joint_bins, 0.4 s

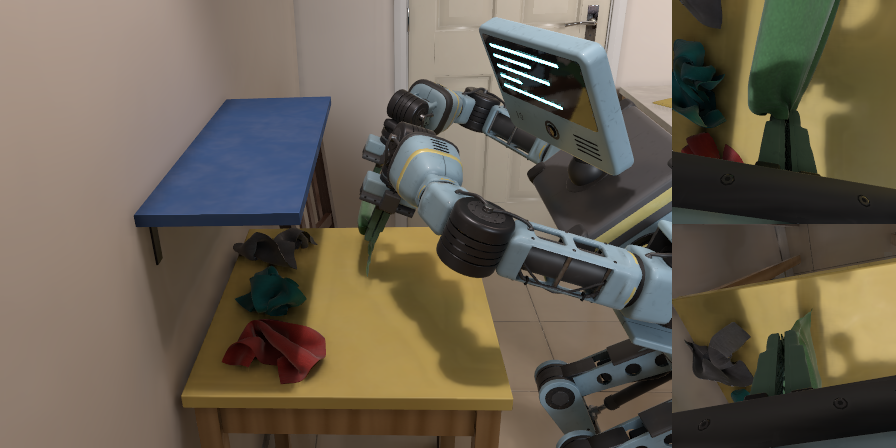R joints 151 52 -89 107 -92 89 -34, 590 -256 113, 39 1 -92, -92 0 -39, 4. L joints 149 7 -86 85 85 -93 -12, 589 -30 112, 39 0 -92, -92 0 -39, 2. Torso joints 177. Base. Camera 561 1156 715, 8 -90 -44, -100 -6 -5

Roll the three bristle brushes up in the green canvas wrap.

125 134 127 142 123 125 136 10 126 131 125 142 125 131 139 7 128 128 128 128
